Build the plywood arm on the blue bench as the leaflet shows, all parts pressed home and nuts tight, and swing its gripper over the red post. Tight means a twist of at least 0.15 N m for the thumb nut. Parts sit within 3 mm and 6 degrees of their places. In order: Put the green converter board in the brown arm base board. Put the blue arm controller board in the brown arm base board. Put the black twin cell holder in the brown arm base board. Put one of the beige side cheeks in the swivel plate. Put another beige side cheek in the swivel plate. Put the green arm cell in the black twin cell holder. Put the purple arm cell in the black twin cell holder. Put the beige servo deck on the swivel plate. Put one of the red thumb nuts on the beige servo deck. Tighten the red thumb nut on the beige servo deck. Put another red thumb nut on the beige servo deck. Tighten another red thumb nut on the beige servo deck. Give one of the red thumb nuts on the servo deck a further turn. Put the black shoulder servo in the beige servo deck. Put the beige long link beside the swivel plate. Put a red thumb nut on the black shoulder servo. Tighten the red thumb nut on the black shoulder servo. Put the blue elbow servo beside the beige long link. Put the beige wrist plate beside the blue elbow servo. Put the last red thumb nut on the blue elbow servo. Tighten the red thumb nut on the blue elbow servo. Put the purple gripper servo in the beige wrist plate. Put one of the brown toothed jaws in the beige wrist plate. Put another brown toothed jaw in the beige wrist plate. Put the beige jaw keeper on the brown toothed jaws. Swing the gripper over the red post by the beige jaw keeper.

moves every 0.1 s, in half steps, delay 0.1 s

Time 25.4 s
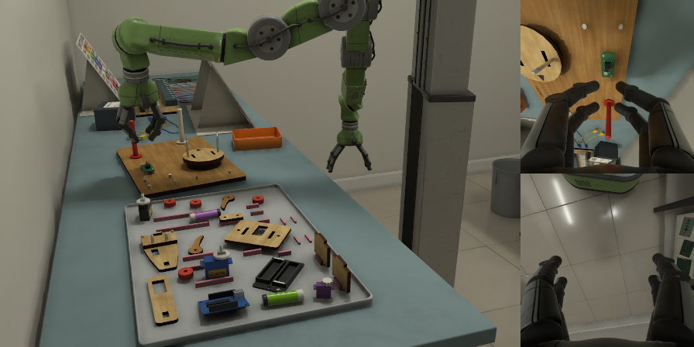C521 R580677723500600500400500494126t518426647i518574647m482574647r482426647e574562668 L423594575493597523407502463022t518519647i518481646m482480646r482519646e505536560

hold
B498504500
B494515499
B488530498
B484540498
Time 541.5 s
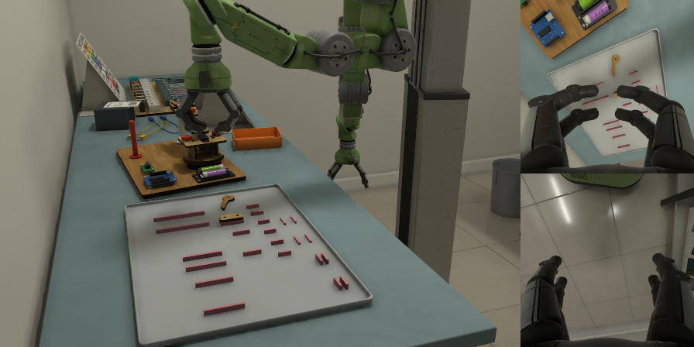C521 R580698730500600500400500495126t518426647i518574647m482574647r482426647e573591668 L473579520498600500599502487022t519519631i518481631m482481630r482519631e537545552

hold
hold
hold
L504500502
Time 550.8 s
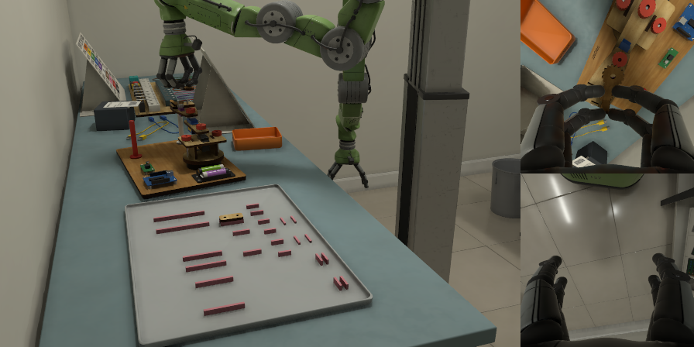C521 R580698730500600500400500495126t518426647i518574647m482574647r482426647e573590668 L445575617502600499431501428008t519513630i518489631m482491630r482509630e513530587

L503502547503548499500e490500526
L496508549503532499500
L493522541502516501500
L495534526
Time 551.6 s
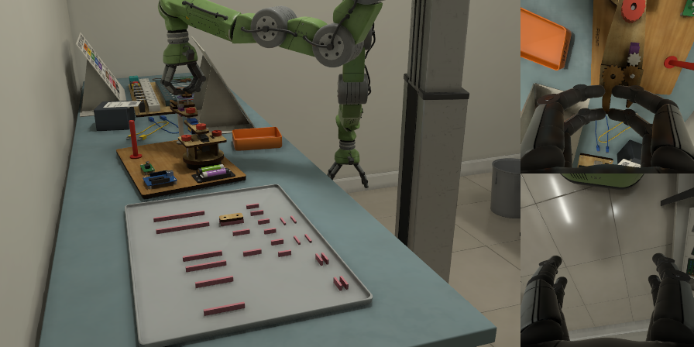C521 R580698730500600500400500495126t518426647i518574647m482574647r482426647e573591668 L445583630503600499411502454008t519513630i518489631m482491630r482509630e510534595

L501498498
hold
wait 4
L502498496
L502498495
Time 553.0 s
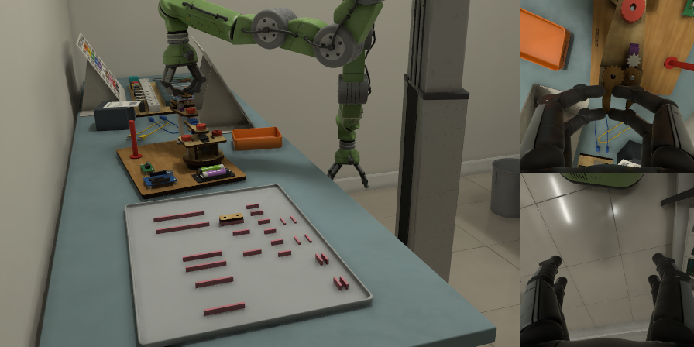C521 R580698730500600500400500495126t518426647i518574647m482574647r482426647e573591668 L444584630503600500411502454008t519513630i518489631m482491630r482509630e510534595

L501504498
L503504497500500500500
L503504497
L502504496
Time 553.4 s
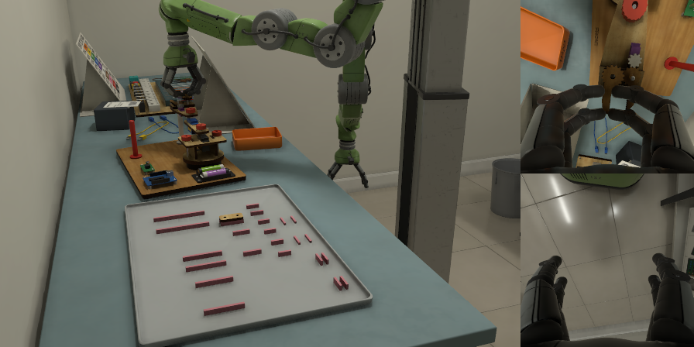C521 R580698730500600500400500495126t518426647i518574647m482574647r482426647e573591668 L444585630502600499411502453008t519513630i518489631m482491631r482509630e510535595

L502504496
hold
hold
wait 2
L503502497
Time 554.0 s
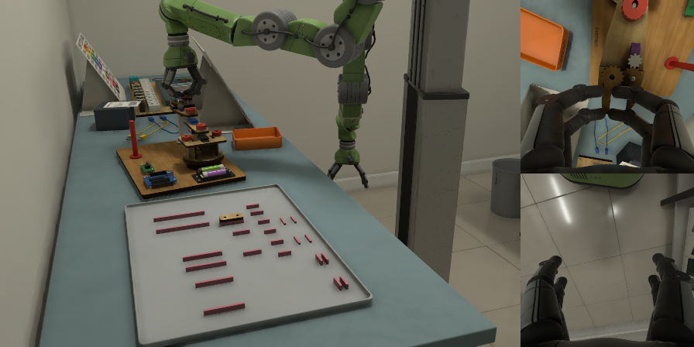C521 R580698730500600500400500495126t518426647i518574647m482574647r482426647e573591668 L444585630502600499411502454008t519512629i518488630m482490631r482509630e510535595

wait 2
L502506496
L502508496
L503510497
L503508497t500498500i500506497
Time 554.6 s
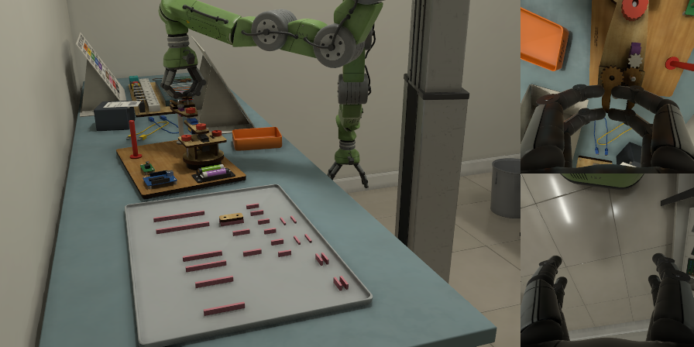C521 R580698730500600500400500495126t518426647i518574647m482574647r482426647e573591668 L444586630502600499411502454007t519512629i518489630m482491631r482509630e510536595

hold
L502504496m500506497
hold
hold
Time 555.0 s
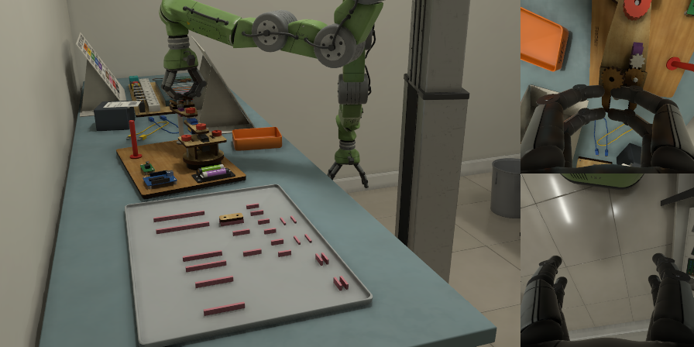C521 R580698730500600500400500495126t518426647i518574647m482574647r482426647e573591668 L444587630502600499411502454007t519511628i518489630m482490631r482509630e510536595

hold
L503498497503500499500
L503496497503500497500
L501494498508498493500
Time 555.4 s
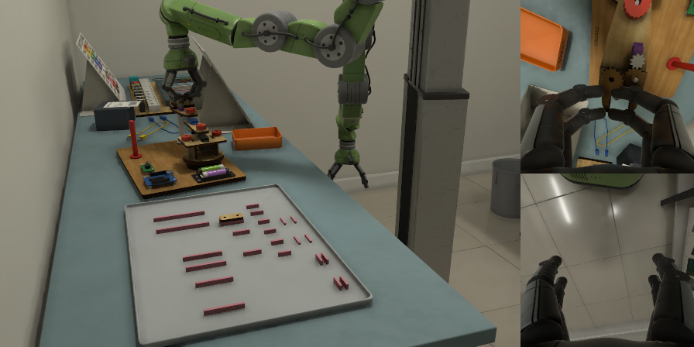C521 R580698730500600500400500495126t518426647i518574647m482574647r482426647e573591668 L445586630503600499411502454007t519511628i518489630m482491632r482509630e510536595

L501494498513498490500
L500492496516498488500
L500492496519498487500t500499500m500506495
L502492496519498487500
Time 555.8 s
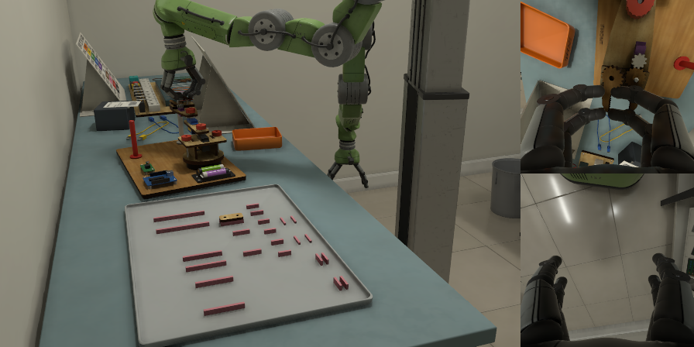C521 R580698730500600500400500495126t518426647i518574647m482574647r482426647e573591668 L444585630510599507412512453007t519512629i518489630m482491632r482509630e508535593

L502492496519500487500
L502494496518498484500
L499494497517498486500
L499496497516498488500
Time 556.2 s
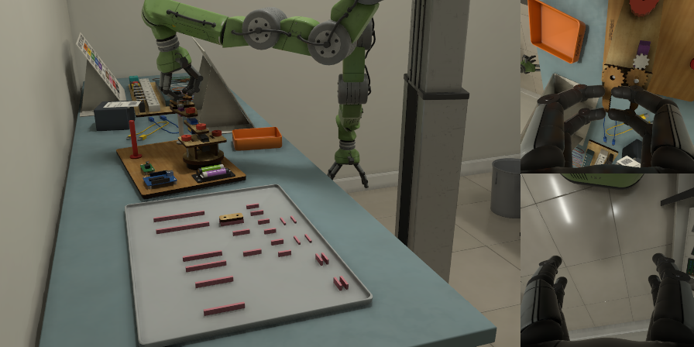C521 R580698730500600500400500495126t518426647i518574647m482574647r482426647e573591668 L445584631520596520415527455007t519512630i518489630m482491631r482509630e504534590

L502496496516498489500
L502498496510498491500
L502500496507500494500
hold
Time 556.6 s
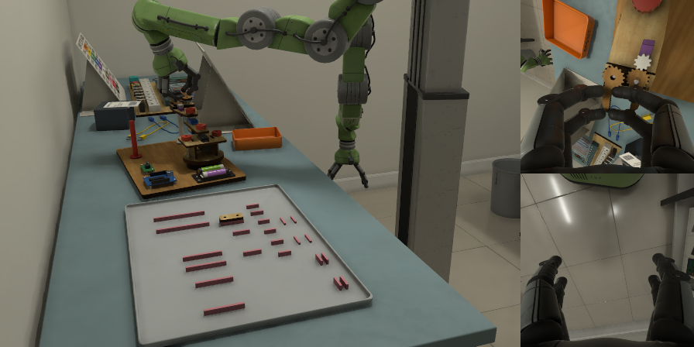C521 R580698730500600500400500495126t518426647i518574647m482574647r482426647e573591668 L444584631527592530418538457007t519512630i518489630m482491631r482510630e500533588

hold
hold
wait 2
L503498499500500504500
L503500499499502506500
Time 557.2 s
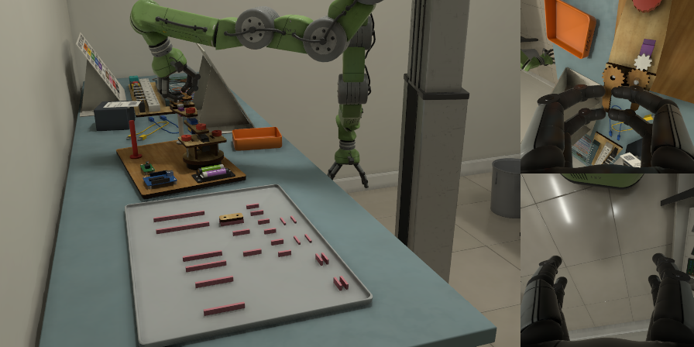C521 R580698730500600500400500495126t518426647i518574647m482574647r482426647e573591668 L444584631529591531419540458007t519512630i518489630m482491631r482509630e500533587

L503500499497502507500
L503502499497500507500
L504502500496500509500
L504504500495500511500
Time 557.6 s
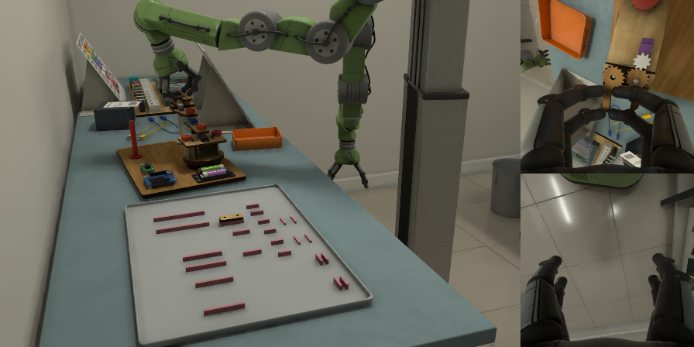C521 R580698730500600500400500495126t518426647i518574647m482574647r482426647e573591668 L444584631524593529416535458007t519512630i518489630m482491631r482510630e502535588

L503502499495500511500
L503502499495500511500
hold
hold
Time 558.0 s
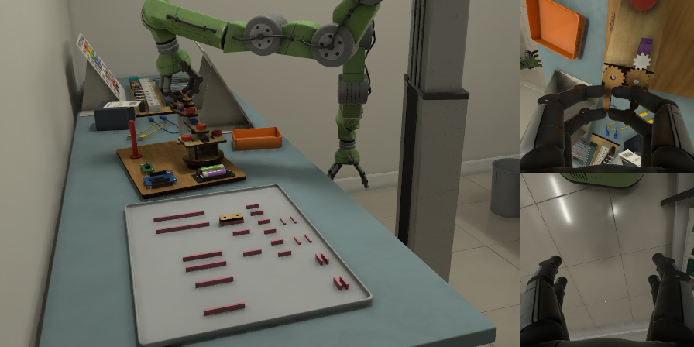C521 R580698730500600500400500495126t518426647i518574647m482574647r482426647e573591668 L444585631517595526414527457007t519513630i518489630m482491631r482510630e506538588

hold
hold
hold
L503500499500500504500
L501502498499498506500
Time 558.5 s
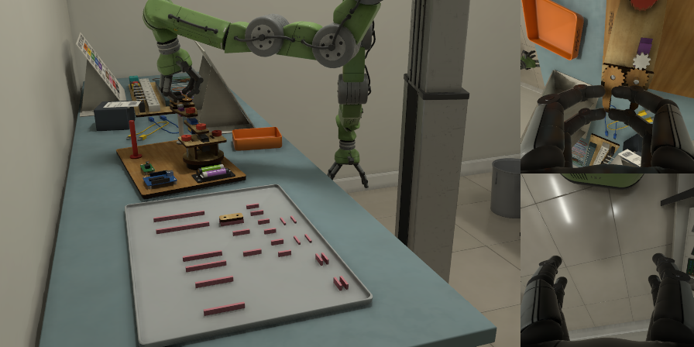C521 R580698730500600500400500495126t518426647i518574647m482574647r482426647e573591668 L444585631516595525414526456007t519513630i518489630m482491631r482510630e506538588

L503502497497498507500
L503502499498500505500
L501502498498500504500
hold
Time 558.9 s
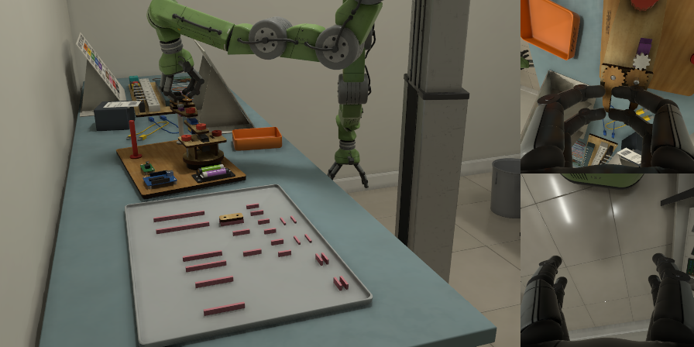C521 R580698730500600500400500495126t518426647i518574647m482574647r482426647e573591668 L444585631511597524413521455007t519513630i518489630m482491631r482510630e508540589

hold
Li500504499m500504497r500497499
Lt500499500i500501500m500502499r500499500
Lt500501500i500499500m500499500r500501500
Lt500502500m500498500
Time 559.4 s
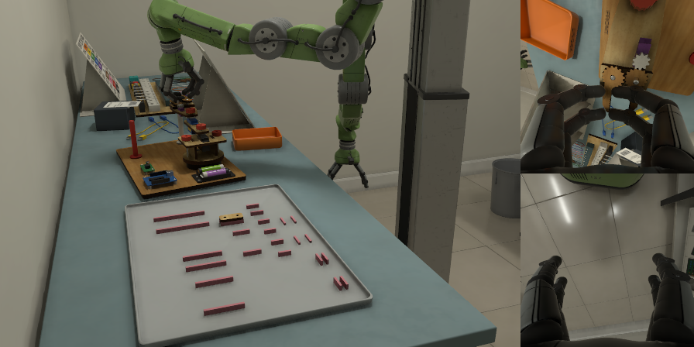C521 R580698730500600500400500495126t518426647i518574647m482574647r482426647e573591668 L444585631511597523413520455007t519513630i518489630m482491631r482510631e508540589

Lt500503500i500498500m500497500r500503500
Lt500503500i500497500m500497500r500503500
Lt500506501i500494500m500493500r500507500
Lt500507501m500493500
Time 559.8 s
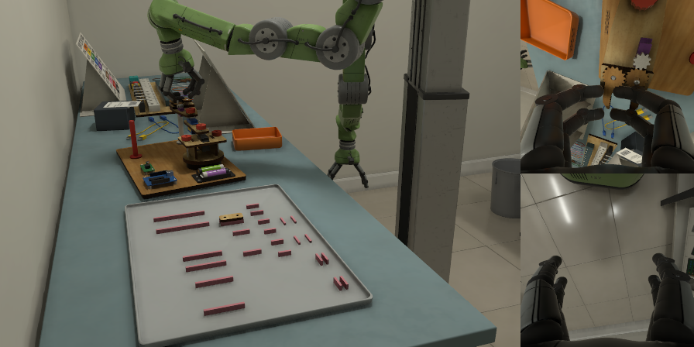C521 R580698730500600500400500495126t518426647i518574647m482574647r482426647e573591668 L444586631511597523413520455012t519515629i518487630m482488631r482512631e508540589

hold
Lt500505501
Lr500501500
hold
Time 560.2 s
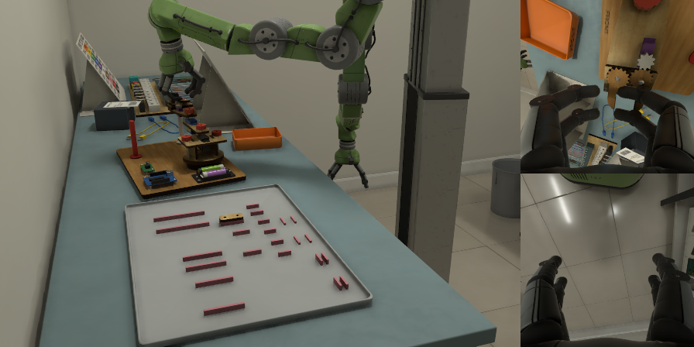C521 R580698730500600500400500495126t518426647i518574647m482574647r482426647e573591668 L444585631510597523413520455022t519521630i518483630m482482631r482517631e508540589

Lt499501501
hold
Lt499500501
L503496499t500499501
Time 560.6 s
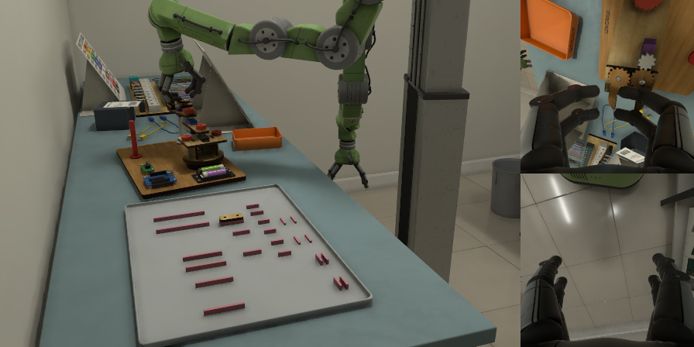C521 R580698730500600500400500495126t518426647i518574647m482574647r482426647e573591668 L444585631510597523413520455023t518521630i518482630m482482631r482518631e508540589

L503488499500500500500
L503478499491500505500t500499501
L503470499481500509500t500498500
L505466502475500511500t500498499
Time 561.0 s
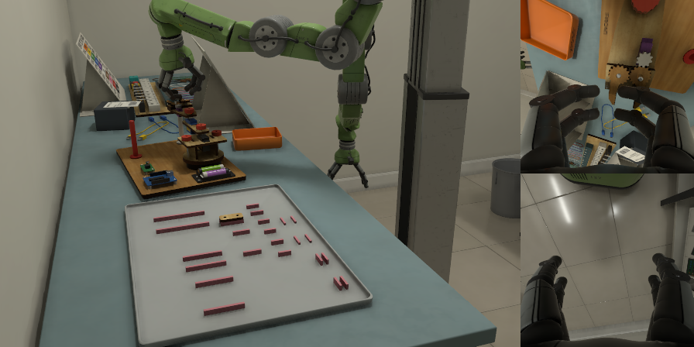C521 R580698730500600500400500495126t518426647i518574647m482574647r482426647e573591668 L444583630508598519413516454022t518520632i518482630m482482631r482518631e509539589

L504468502475498511500
L504472502479498508500
L502478501484500506500
L501488498489500504500
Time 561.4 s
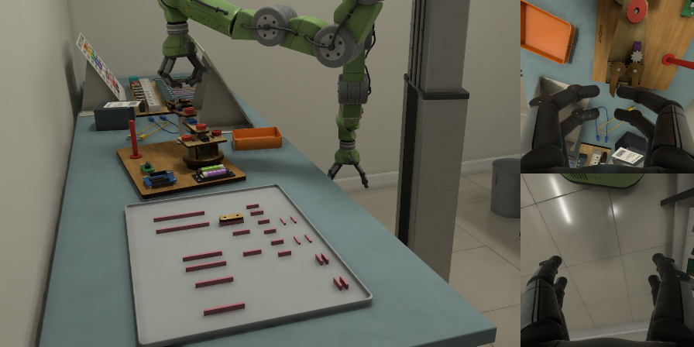C521 R580698730500600500400500495126t518426647i518574647m482574647r482426647e573591668 L444576631501600503412502452020t518519631i518482630m482482631r482518631e510533594

hold
hold
hold
hold
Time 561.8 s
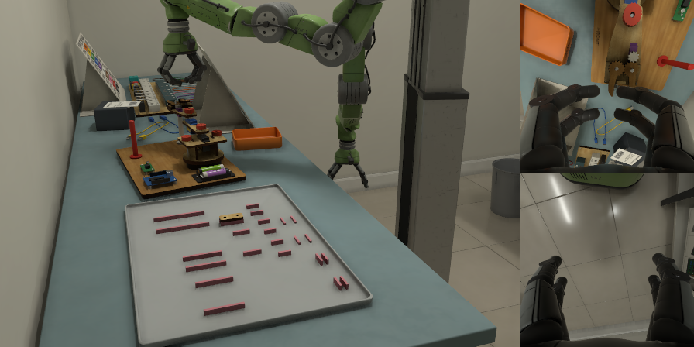C521 R580698730500600500400500495126t518426647i518574647m482574647r482426647e573591668 L444576631500600499412500452020t518519630i518482630m482482631r482518631e510531596

L496504500500502500500t500505500i500494500m500494500r500506500
L488508501500504500500t500511500i500488500m500489500r500512500
L488508501500504500500t500515503i500483504m500484504r500517504
L491504500502504501500t500515509i500481512m500482512r500518512
L496502500t500515514i500484514m500489512r500511512
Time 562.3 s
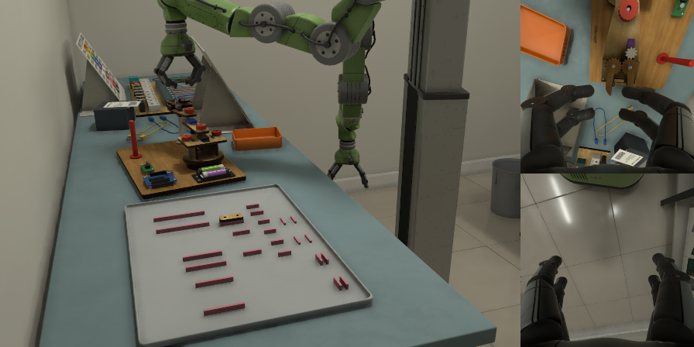C521 R580698730500600500400500495126t518426647i518574647m482574647r482426647e573591668 L442577631500600499411500454040t518528631i518473631m482473631r482528631e509531596

L496502500m500490510r500509510
L494502499500502500500
L494502499m500497502
L496502500500502500500
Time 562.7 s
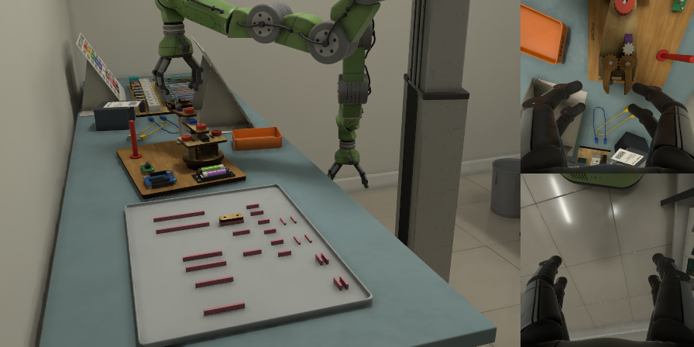C521 R580698730500600500400500495126t518426647i518574647m482574647r482426647e573591668 L441578632500600500411500455071t518543645i518456645m482458645r482542645e507531597

L496504500
L496504500502504501500
L494502499
L494502499499504502500
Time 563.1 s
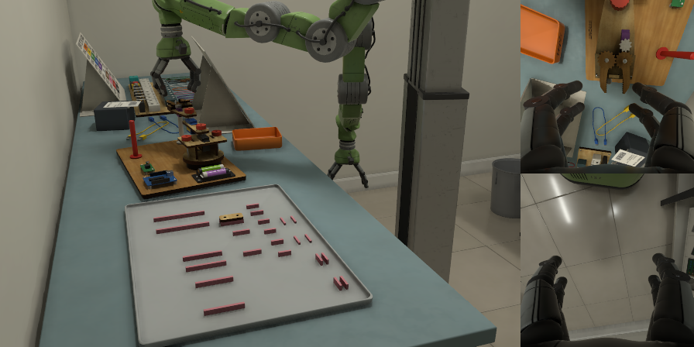C521 R580698730500600500400500495126t518426647i518574647m482574647r482426647e573591668 L439579632501600500410501457071t518543645i518457645m482457645r482543645e506531597

L493504501
L496504500500502500500
hold
hold
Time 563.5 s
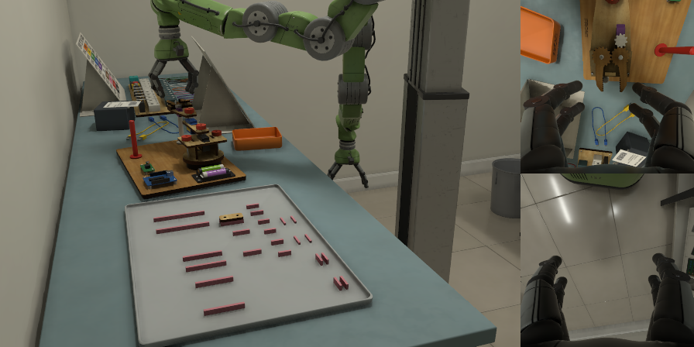C521 R580698730500600500400500495126t518426647i518574647m482574647r482426647e573591668 L437580633500600499409500458071t518543645i518457645m482457645r482543645e505531598

hold
hold
L503508499
L502516501
L502520501
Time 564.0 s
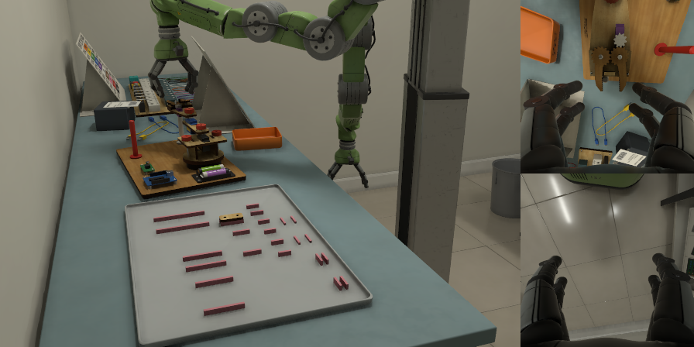C521 R580698730500600500400500495126t518426647i518574647m482574647r482426647e573591668 L437580633500600500409500459071t518543645i518457645m482457645r482543645e505531598

L501516498
L503514497
L505508498
L507504499
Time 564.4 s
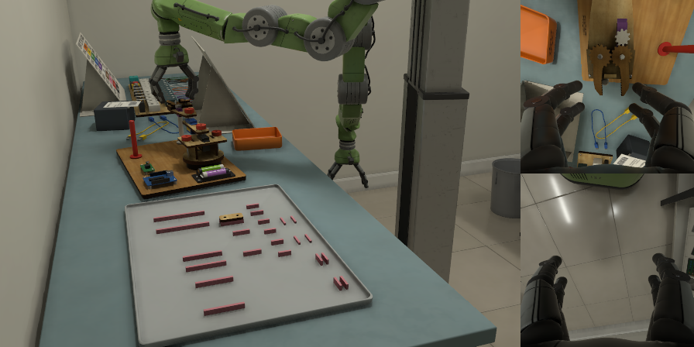C521 R580698730500600500400500495126t518426647i518574647m482574647r482426647e573591668 L437584633500600499409500459071t518543645i518457645m482457645r482543645e505534598

L508500501
L510498502
L508498501
hold
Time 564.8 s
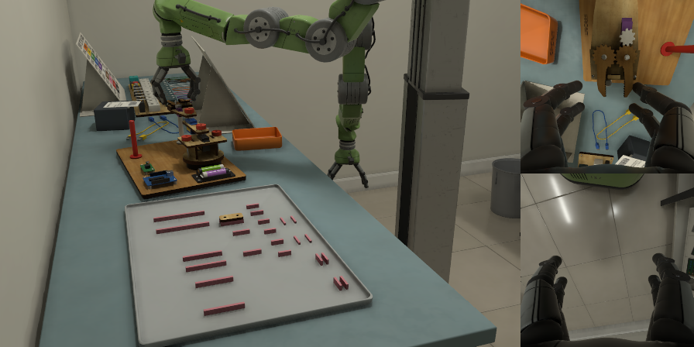C521 R580698730500600500400500495126t518426647i518574647m482574647r482426647e573591668 L438585634500600500409500459071t518543645i518457645m482457645r482543645e506534598

L503498497
hold
hold
L499492497
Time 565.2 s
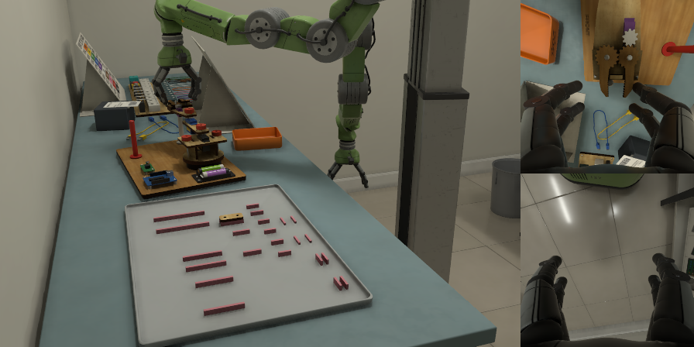C521 R580698730500600500400500495126t518426647i518574647m482574647r482426647e573591668 L439585634500600500409500459071t518543645i518457645m482457645r482543645e506535598

L497482497
L498472495
L500470496
L503476499
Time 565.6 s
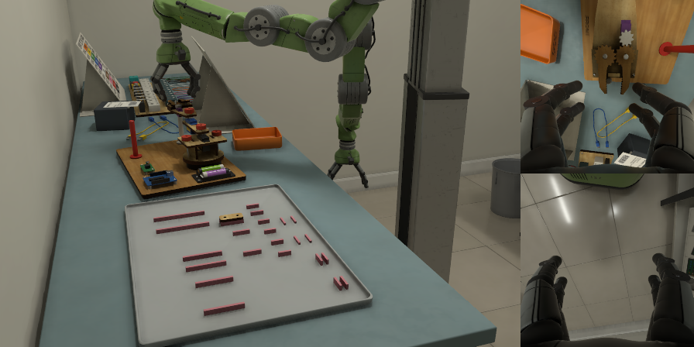C521 R580698730500600500400500495126t518426647i518574647m482574647r482426647e573591668 L438582634500600500409500459071t518543645i518457645m482457645r482543645e505533598

L503484499
hold
hold
hold
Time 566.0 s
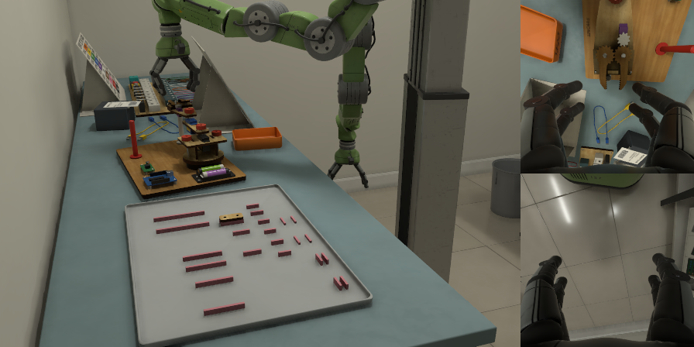C521 R580698730500600500400500495126t518426647i518574647m482574647r482426647e573591668 L438579634500600500409500459071t518543645i518457645m482457645r482543645e505530598

hold
hold
L504498491503492503500t501495494i500506493m500506493r500494493
L506498487504482506500t501491489i500512485m500512485r500489485e515512487
L507500484506480507500t500488487i500512487m500512487r500489487
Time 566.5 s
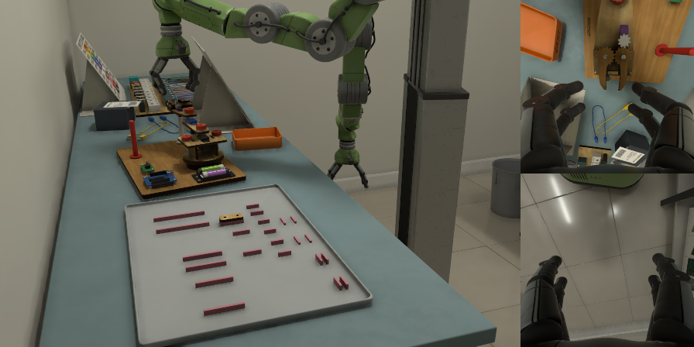C521 R580698730500600500400500495126t518426647i518574647m482574647r482426647e573591668 L438579633499600501411499455064t518540642i518461642m482461642r482539642e506531598

L507498485506482507500t500490491i500510492m500510492r500490492
L506500487505484504500i500510497m500510497r500490497
L505498489505484504500t500497498i500511499m500511499r500490499
L506500487505484504500t500498499i500512500m500513500r500487500
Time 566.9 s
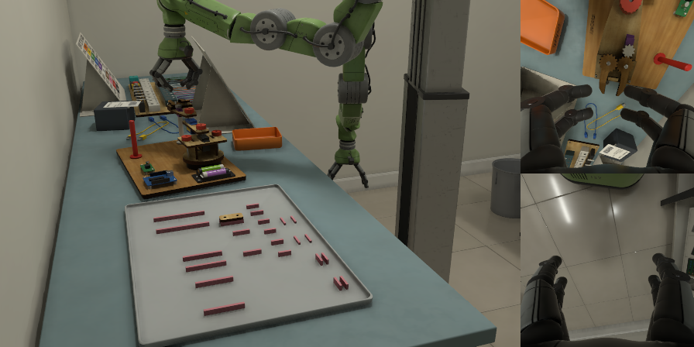C521 R580698730500600500400500495126t518426647i518574647m482574647r482426647e573590668 L439579630494600504418497443038t519528632i518474631m482474631r482526631e509535595

L506500487506484505500t500494499i500507500m500505500r500495500
L506498487506484505500t500491500i500505500m500505500r500495500
L507498485504484506500t500488500i500504500m500503500r500496500
L506500487505484504500t500501500i500503499m500503499r500497499
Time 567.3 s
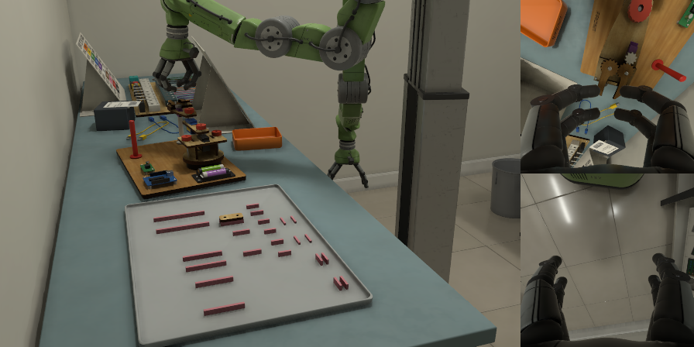C521 R580698730500600500400500495126t518426647i518574647m482574647r482426647e573590668 L440578628490599507425497434022t519521631i518483631m482483631r482517631e512539592

L506500487506484505500t500500498i500507497m500507497r500493497
L504500486506484505500t500498500i500501500m500501500r500499500
L506500487507484503500
L506498487507484503500t500497501
